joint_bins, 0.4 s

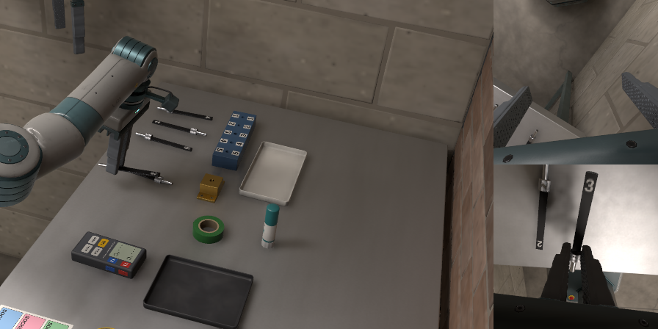R joints 35 59 -40 110 76 -98 -91, 488 -381 61, -11 14 -98, -77 -64 -1, 15. L joints 124 -2 -141 108 123 -38 76, 523 -2 170, 0 0 -100, 0 100 0, 128. Torso joints 801. Camera 88 -1461 919, 45 67 -59, 86 -50 9

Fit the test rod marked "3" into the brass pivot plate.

139 126 120 141 93 123 137 15 128 128 128 128 128 128 128 255 128
